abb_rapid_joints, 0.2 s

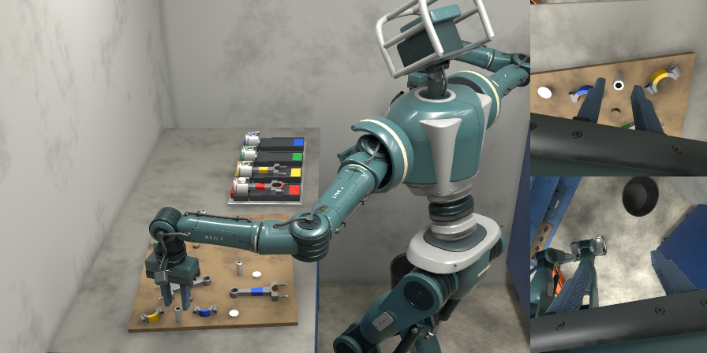R joints 107 92 -87 130 102 -105 40, 292 -370 183, 0 -1 -100, 0 -100 1, 80. L joints 115 109 -108 74 81 -93 82, 219 710 70, 0 0 -100, 90 43 0, 35. Torso joints 390. Base. Camera -772 1359 1025, 63 -60 -48, -70 -71 -4
T_ROB_R: MoveAbsJ [106.8,91.9,-87.2,130.4,102.2,-105.3,40.2], vmax, fine, tool0;
T_ROB_R: g_MoveTo 80.2;
T_ROB_L: MoveAbsJ [114.9,108.7,-108.3,74.3,81.0,-93.0,81.9], vmax, fine, tool0;
T_ROB_L: g_MoveTo 34.7;
Set_torso [389.9];
Set_base [0.0,0.0,0.0];

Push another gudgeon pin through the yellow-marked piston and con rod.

T_ROB_L: MoveAbsJ [114.4,108.7,-111.0,73.8,82.1,-89.9,81.8], vmax, fine, tool0;
Set_base [0.0,0.1,0.0];
